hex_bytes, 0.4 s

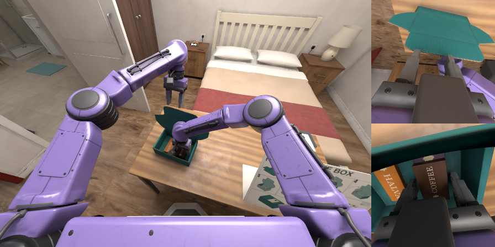R -19 682 330, 1 100 2, 92 0 -38, 66. L -52 408 443, -10 97 -24, 93 0 -38, 50. Base. Head 0 52. Camera 717, 0 79 62, 100 0 0

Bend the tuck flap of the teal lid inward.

8009CD42F8968AA69A4B28037FB814800800800769800800800800800
